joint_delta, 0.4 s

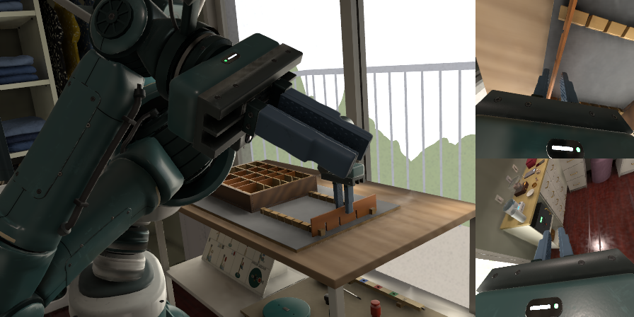R joints 117 146 -51 138 -100 90 44, 124 -575 404, 59 -65 -48, -81 -53 -26, 15. L joints 73 32 -82 83 -104 87 -112, 517 160 55, 0 0 -100, -30 95 0, 22. Torso joints 387. Base. Camera -31 -857 479, 25 94 -23, 95 -28 -11

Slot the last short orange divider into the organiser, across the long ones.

L500500500500500500500478 B500500500
